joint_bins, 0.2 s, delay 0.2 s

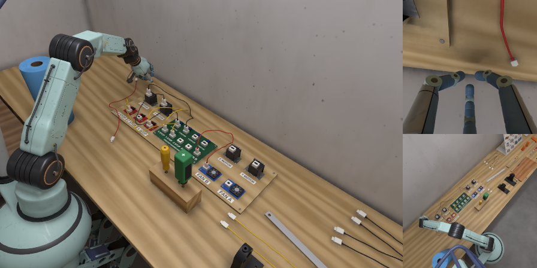R joints -27 30 78 -26 33 -28, 625 277 918, 52 8 -85, 25 94 24, 23, tips 0 -19 146, 17 10 146, -17 10 146. Torso joints 153. Base. Camera -101 -732 1679, 55 48 -69, 68 -73 4

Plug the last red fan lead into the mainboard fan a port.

129 127 128 140 127 147 40 128 128 128 128 128 128 128 128 128 128 128 128 128
